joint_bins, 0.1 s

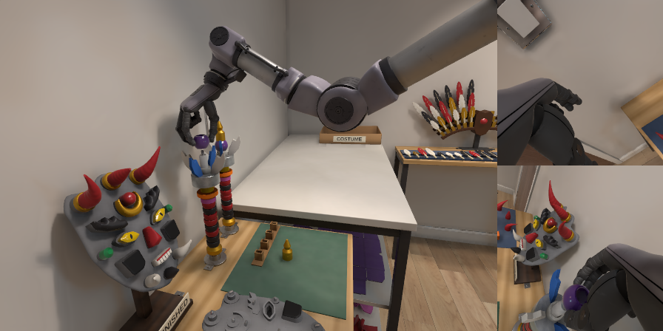R joints 51 16 72 41 -97 -43, 660 -319 366, 0 0 -100, 68 74 0, 35, tips 15 21 124, 23 71 125, 5 72 125, -12 43 56, -28 40 51. L joints 25 25 92 25 -80 1, 592 425 282, 0 0 -100, -100 0 0, 96, tips 15 12 123, 26 -105 124, 5 -106 125, -16 -106 122, -40 -102 103. Torso joints 650. Base. Camera 307 264 500, 35 -89 -30, -94 -34 -6

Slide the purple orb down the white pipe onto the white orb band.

127 128 125 127 131 126 55 128 128 128 128 128 128 128 128 128 128 128 128 128 128 128 128 128 128 128 128 128 255 128 128 128 128 128 128 128 128 128 128 128 128 128 128 128 128 128 128 128
